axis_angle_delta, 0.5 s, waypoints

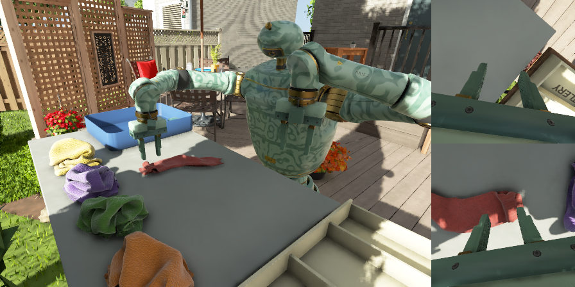R 668 -113 866, 0 -1 -100, 100 -5 0, 42. L 444 288 972, 0 -1 -100, -35 94 0, 50. Base. Camera 975 620 1232, -58 -72 -39, -78 62 1

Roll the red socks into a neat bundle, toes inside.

right position: -15.0 6.4 1.3; rotation: 0.01 0.00 -1.00 29.2
left position: 0.0 0.0 0.0
base: 0.0 0.0 0.0
